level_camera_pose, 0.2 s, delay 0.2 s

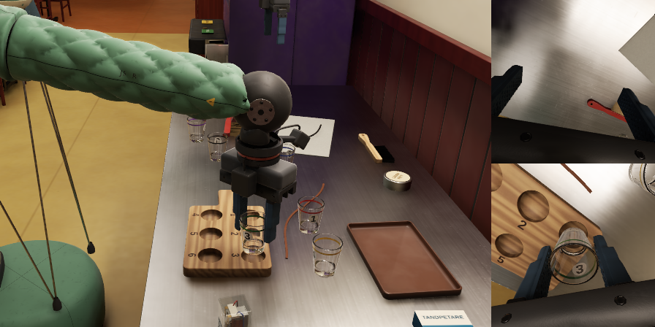R 28 446 706, 0 100 0, 79 0 -61, 46. L 90 309 1518, 0 100 0, 26 0 -97, 110. Camera 516, 1 43 90, 100 -3 0
R507612426500600500579500439046 L523577630500600500526500403110

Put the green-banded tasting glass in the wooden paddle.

R507617427500600500579500439037
